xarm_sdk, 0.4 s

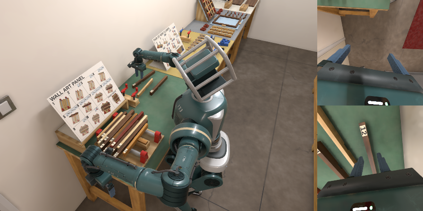R 531 -544 70, 0 0 -100, 92 -39 0, 39. L 370 448 230, 0 -1 -100, -90 43 0, 110. Base. Camera 54 796 1059, 17 -71 -68, -97 -24 1
right.set_servo_cartesian([531.5, -544.2, 70.2, 179.8, 0.1, 67.0])
right.set_gripper_position(305)
left.set_servo_cartesian([369.9, 448.3, 229.6, -179.8, -0.3, -115.3])
left.set_gripper_position(850)
base.move(0.0, 0.0, 0.0)

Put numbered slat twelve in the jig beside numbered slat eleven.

right.set_servo_cartesian([523.6, -558.0, 26.4, 179.8, 0.1, 67.5])
